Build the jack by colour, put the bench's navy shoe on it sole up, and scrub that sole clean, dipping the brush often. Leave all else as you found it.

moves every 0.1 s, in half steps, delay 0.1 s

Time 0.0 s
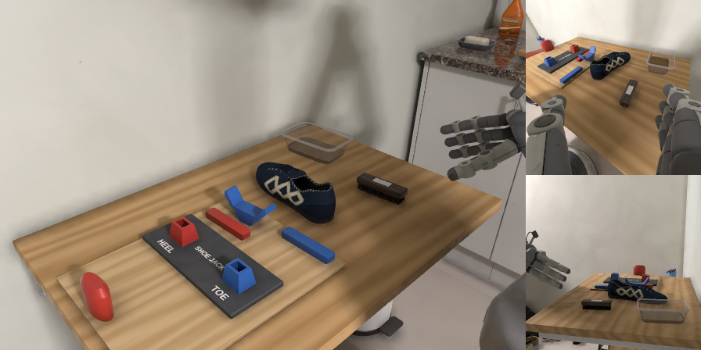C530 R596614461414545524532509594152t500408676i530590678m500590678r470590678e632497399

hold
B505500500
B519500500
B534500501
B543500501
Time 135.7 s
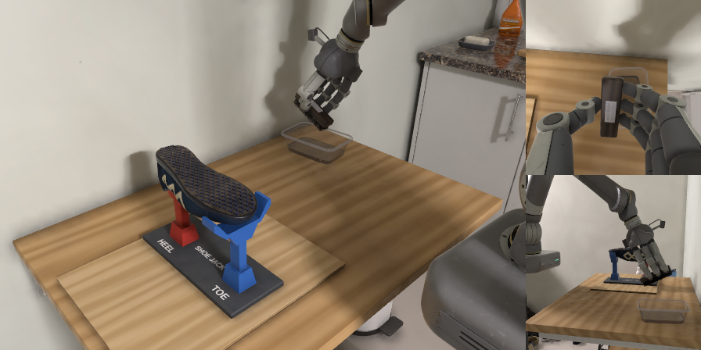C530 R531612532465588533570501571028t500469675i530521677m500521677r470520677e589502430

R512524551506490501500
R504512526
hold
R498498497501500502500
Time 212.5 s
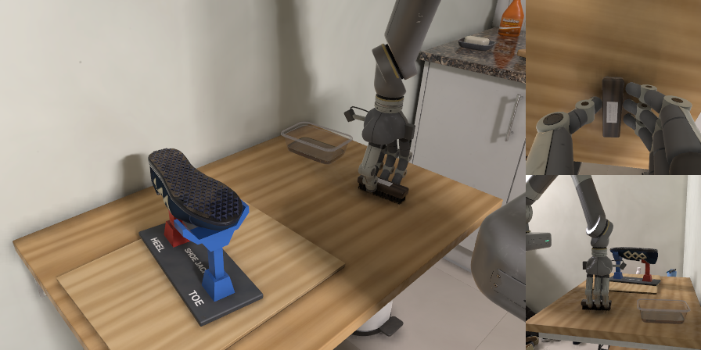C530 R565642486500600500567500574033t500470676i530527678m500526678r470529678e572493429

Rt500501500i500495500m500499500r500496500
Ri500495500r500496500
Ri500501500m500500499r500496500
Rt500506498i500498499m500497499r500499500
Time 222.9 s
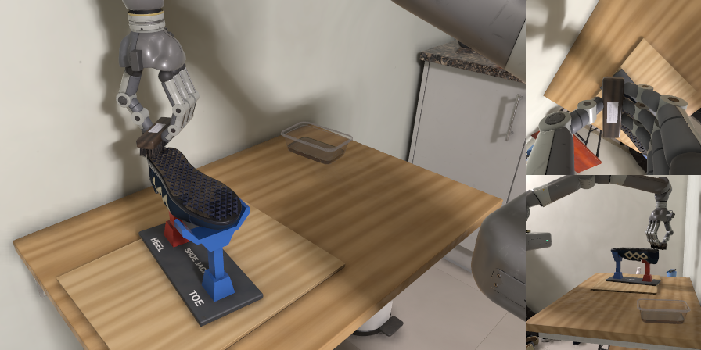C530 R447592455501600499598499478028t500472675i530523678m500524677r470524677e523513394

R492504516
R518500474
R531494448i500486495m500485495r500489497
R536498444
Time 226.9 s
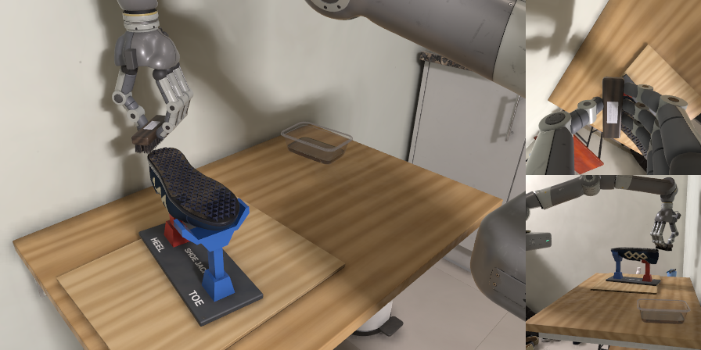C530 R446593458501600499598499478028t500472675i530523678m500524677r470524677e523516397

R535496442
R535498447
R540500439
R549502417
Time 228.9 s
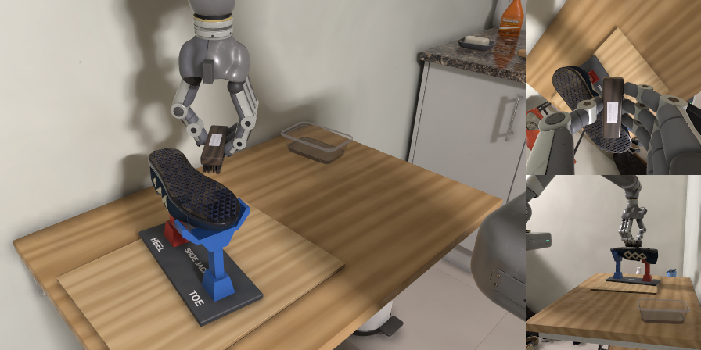C530 R480591439496600509600505497028t500472675i530523678m500524677r470524677e546478371

R552522591512478503500
R550522592512478503500
R551522594512478503500
R550522592512478503500
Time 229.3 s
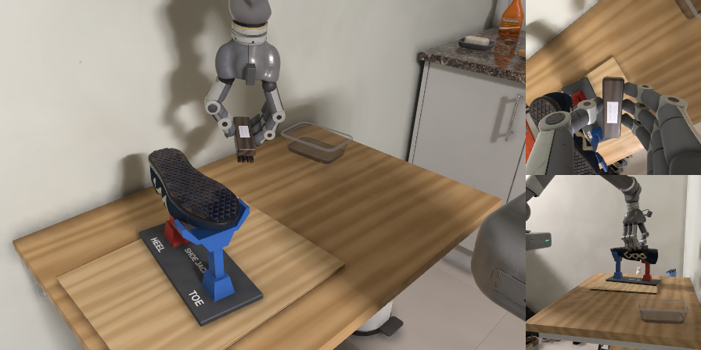C530 R491596460491598516599507515028t500472675i530523678m500524677r470524677e549478381

R550522592514476505500
R550522592512476506500
R551522594511478505500
R551522594512478503500
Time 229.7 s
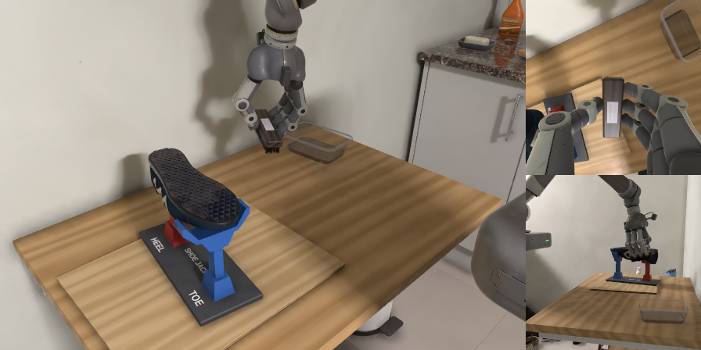C530 R502601481485596523594507533028t500472675i530523678m500524677r470524677e553479394

R550522592514478505500
R550522592512478506500e545512576
R551522594512476506500e551518579
R551524594512476503500e552524578
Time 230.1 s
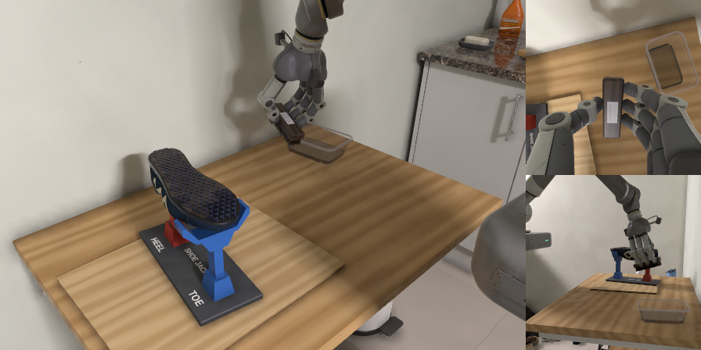C530 R513606502477593528587506550028t500472675i530523678m500524677r470524677e561483410

R550522592512478503500e557528578
R551522594512478506500e561532577
R551522594512476506500e564538574
R549522591512476506500
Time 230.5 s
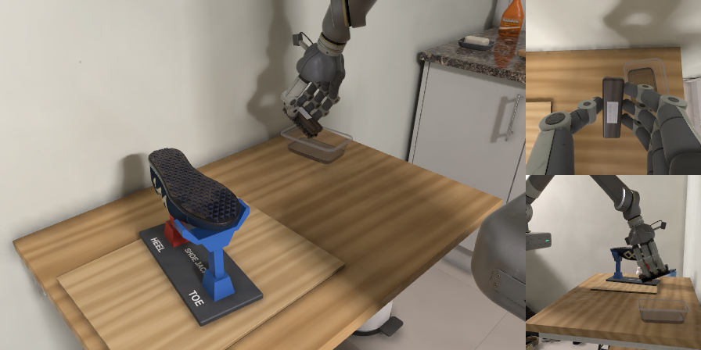C530 R524611522470590531576503565028t500472675i530523678m500524677r470524677e574490427

R544520584512480506500
R536516570511484505500
R525512551507488502500
R512504526504494502500
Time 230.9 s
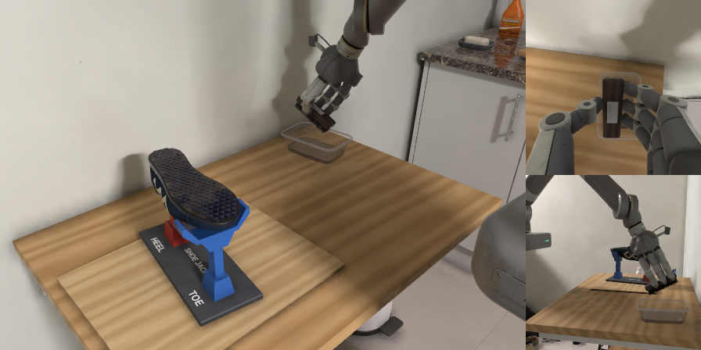C530 R533615538463587533567500574028t500472675i530523678m500524677r470524677e584499438

hold
hold
hold
hold
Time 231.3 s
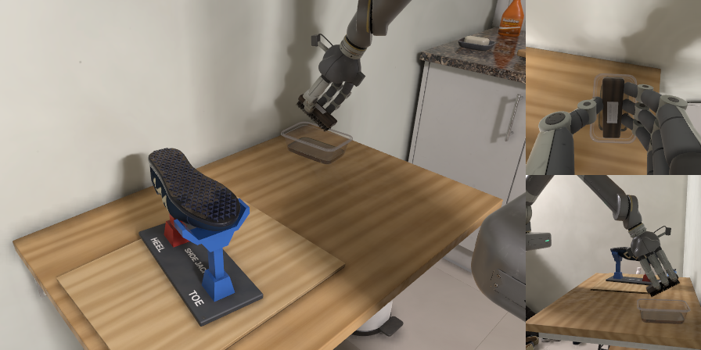C530 R533615539463587533567500575028t500472675i530523678m500524677r470524677e585499439

R500500500
R500512500
R500534500t500522493m500484494
R500554500
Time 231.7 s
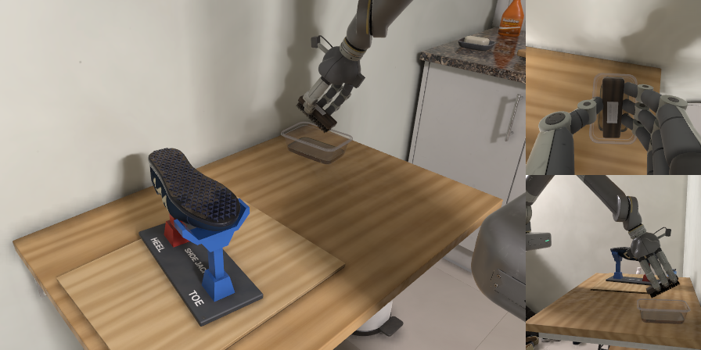C530 R533619539463587533567500575028t500472676i530523678m500523677r470524677e585501440

R500566500
R499566498
R500554500
R500532500
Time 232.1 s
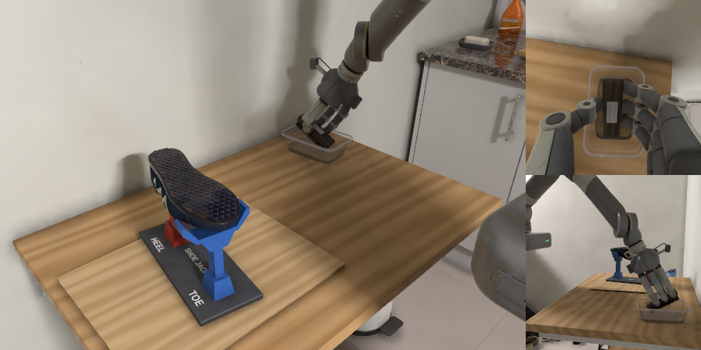C530 R533632539463587533567500575028t500472676i530523677m500523677r470524677e586509445

R502512499
hold
hold
hold
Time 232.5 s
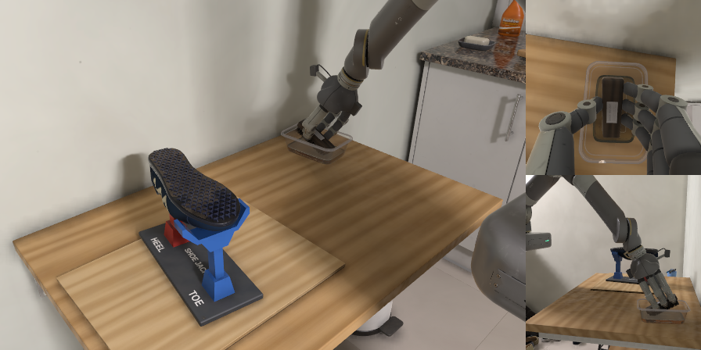C530 R533634539463587533567500575028t500472676i530523677m500523677r470524677e586510445

R499474498
R499446498
R497422490500502500500
R496414474497504500500
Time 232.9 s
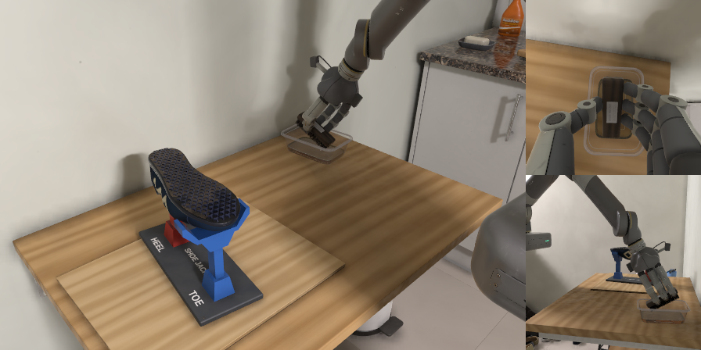C530 R533624538463587534567500574028t500472676i530523677m500523677r470524677e586503441

R488422447493510500500
R481438423491514501500
R478448409490516500500
R480450408490518500500
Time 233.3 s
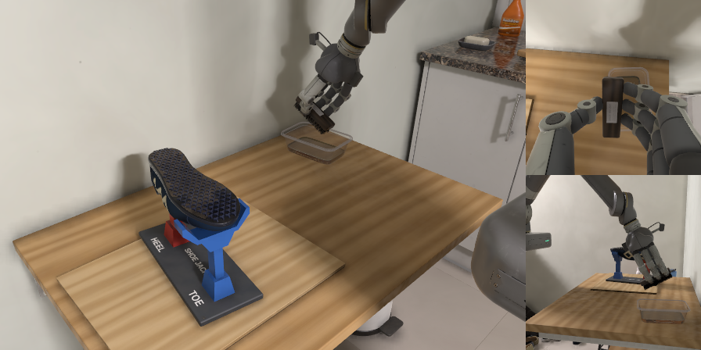C530 R529609523465588532574504567028t500472676i530523677m500523677r470524677e582488427

R479450407490518500500
R479452407490518500500
R479452407490518500500
R479452407489518498500
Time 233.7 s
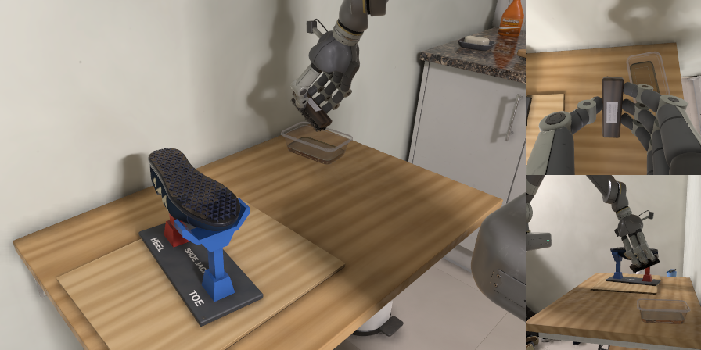C530 R525598502469590531582509556028t500472676i530523677m500523677r470524677e577475409

R477454408489518498500
R474456407489518498500
R472460407489518498500
R468464405489520498500
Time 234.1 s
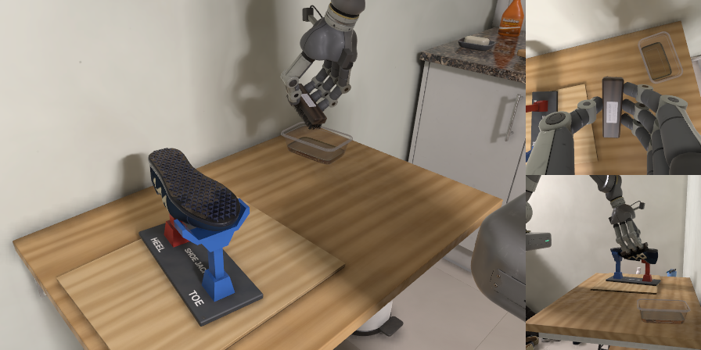C530 R519588482473592529589513543028t500472676i530523677m500523677r470524677e576467391

R465470404488522497500
R460472405488522497500
R456476406488522497500
R453480405486524495500
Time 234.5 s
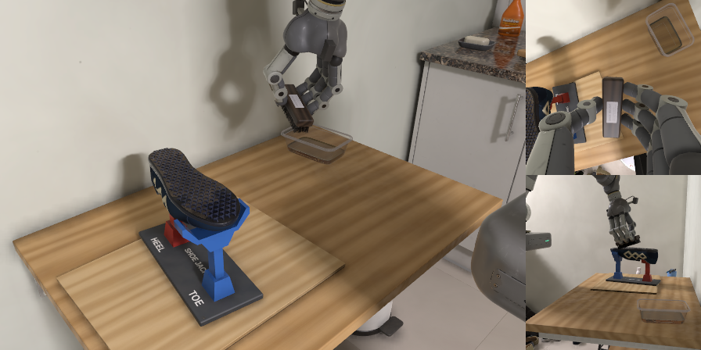C530 R511582461479595525595514527028t500472676i530523677m500523677r470524677e577463378

R452484407486524495500
R448488409486524495500
R447492410486524495500
R444494410485524493500
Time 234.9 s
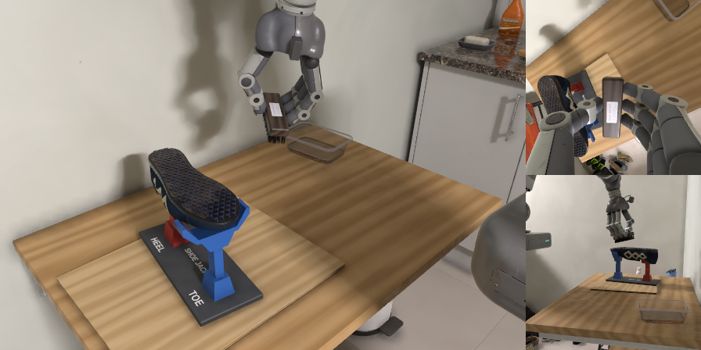C530 R500579441486597519599513507028t500472676i530523677m500523677r470524677e575463371

R442498411485524493500
R441500412488524494500
R439504413485524493500
R439506416485524493500
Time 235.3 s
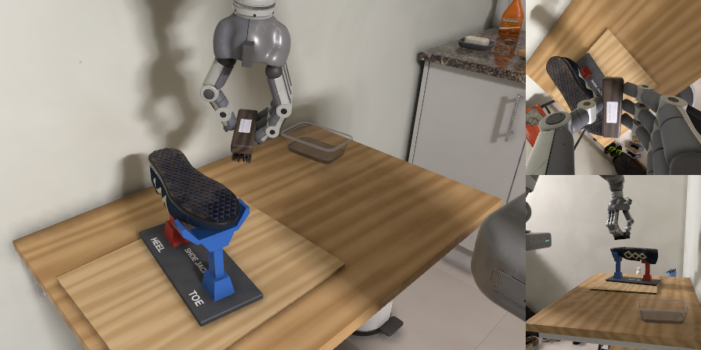C530 R487579421494599511599507487028t500472676i530523677m500523677r470524677e566466367

R439510420486522495500
R444510427486522495500t500524492i500487496m500485495r500490497
R456508440489518495500
R467506458492512496500
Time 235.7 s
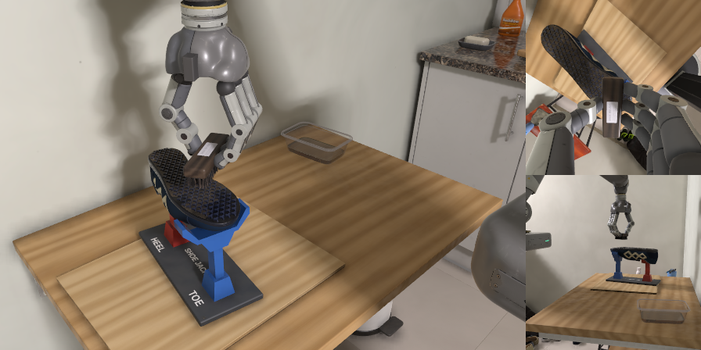C530 R476581405500600502596501471028t500472676i530523677m500523677r470524677e557470364

R483502477494506499500
R495500494
hold
hold
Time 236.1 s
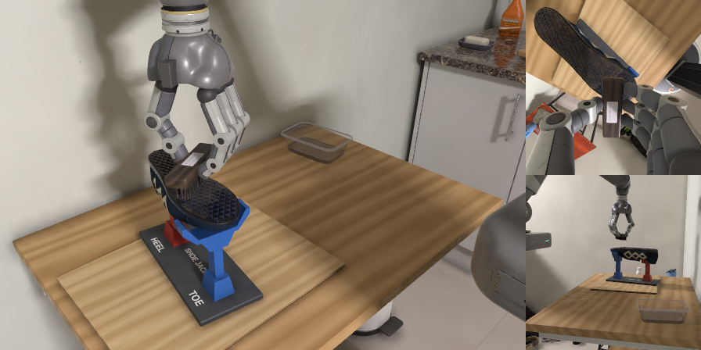C530 R473582402500600500595500468028t500472676i530523677m500523677r470524677e555471364

hold
hold
hold
R501498502
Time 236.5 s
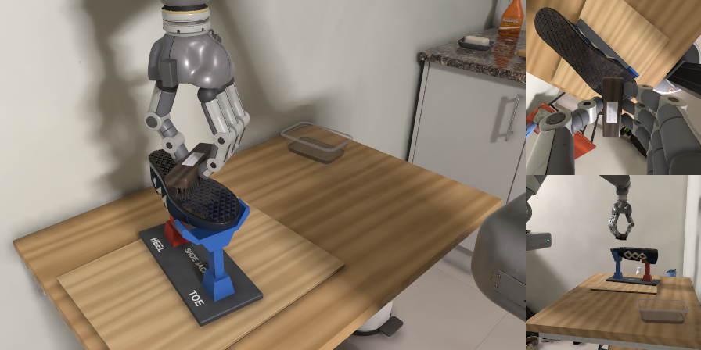C530 R473582402500600500595500468028t500472676i530523677m500523677r470524677e555471364

hold
R501500502
hold
hold
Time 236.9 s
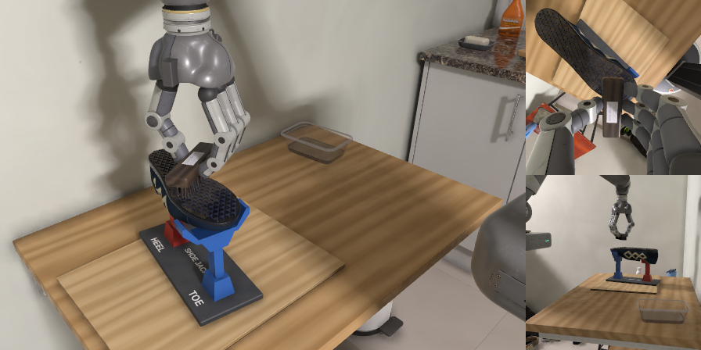C530 R473582402500600500595500468028t500472676i530523677m500523677r470524677e555471364

R490504530501502502500
R478510558503504500500
R469516577503504500500
R469522577502504503500
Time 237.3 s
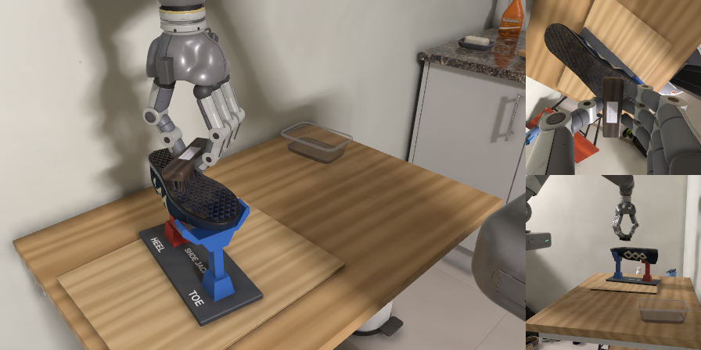C530 R469584413500600501594500466028t500472676i530523677m500523677r470524677e549476368

R478534558
R487546537500502500500
R493536515e481516519
R503520498
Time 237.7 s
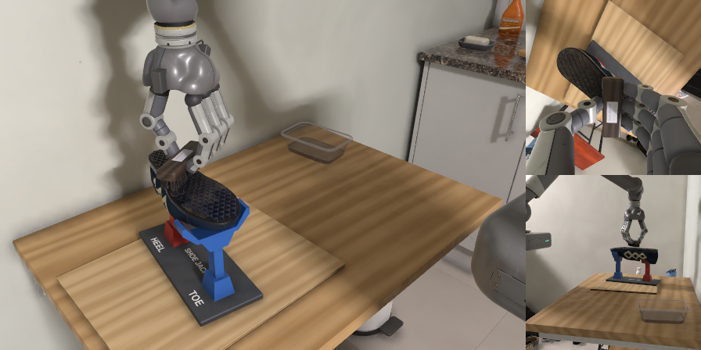C530 R465592422500600501593500464028t500472676i530523677m500523677r470524677e542481373

R532504462
R559504425501500502500
R573508400510498507500
R574510401517498510500
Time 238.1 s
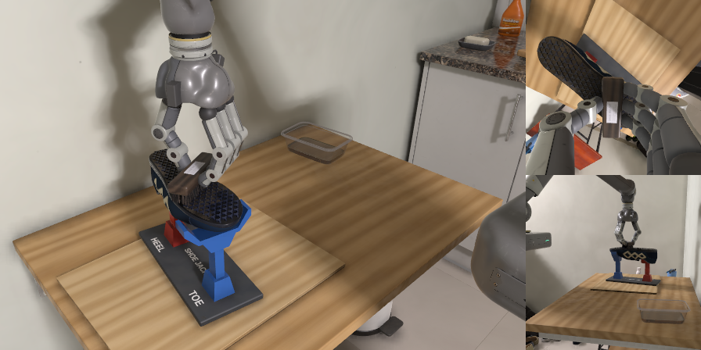C530 R475592409496600505593505465028t500472676i530523677m500523677r470524677e553472366

R552510435514500505500
hold
R502504499
R502502499
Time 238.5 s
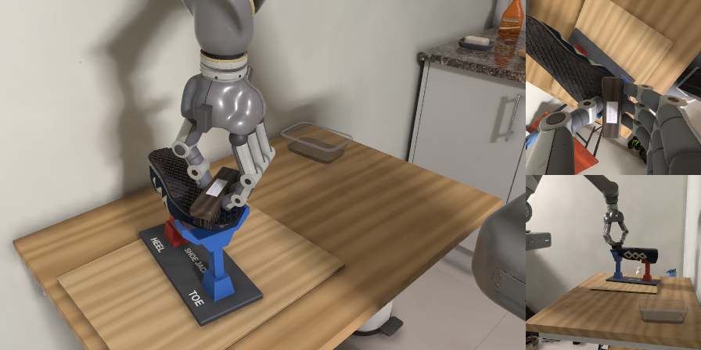C530 R481593401493599511593510465028t500472676i530523678m500523677r470524677e560468360

hold
hold
hold
hold
